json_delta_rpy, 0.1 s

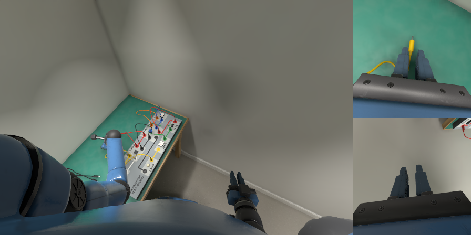R 284 -215 274, 87 0 -49, 0 100 0, 18. L 407 535 46, 2 58 -81, 100 -3 1, 18. Base. Camera 101 12 919, 57 9 -82, 16 -99 0

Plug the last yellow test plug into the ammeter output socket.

{}
